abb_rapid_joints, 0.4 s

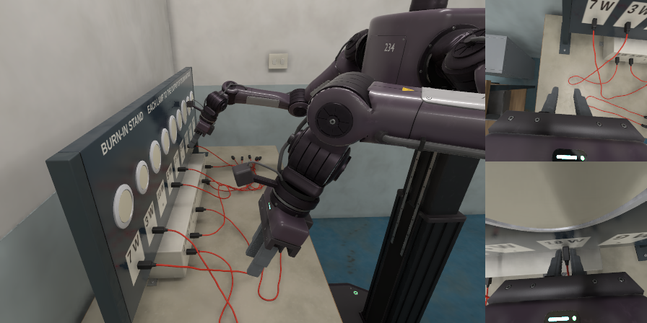R joints 33 33 -10 70 -55 -49 59, 676 -364 185, 54 0 -84, 0 -100 0, 15. L joints 41 82 -43 121 -71 -20 122, 466 345 258, 41 0 -91, 0 -100 0, 30. Torso joints 849. Base. Camera 495 669 596, -3 -90 -43, -100 3 -1
T_ROB_R: MoveAbsJ [33.1,33.0,-9.6,70.1,-55.2,-49.2,58.9], vmax, fine, tool0;
T_ROB_R: g_MoveTo 15.2;
T_ROB_L: MoveAbsJ [40.6,81.7,-43.2,120.9,-70.5,-20.4,121.5], vmax, fine, tool0;
T_ROB_L: g_MoveTo 30.0;
Set_torso [848.9];
Set_base [0.0,0.0,0.0];

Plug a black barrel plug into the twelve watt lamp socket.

T_ROB_R: MoveAbsJ [31.9,33.4,-8.4,72.3,-57.0,-49.9,60.5], vmax, fine, tool0;
T_ROB_R: g_MoveTo 26.0;
Set_base [-0.1,0.0,0.0];
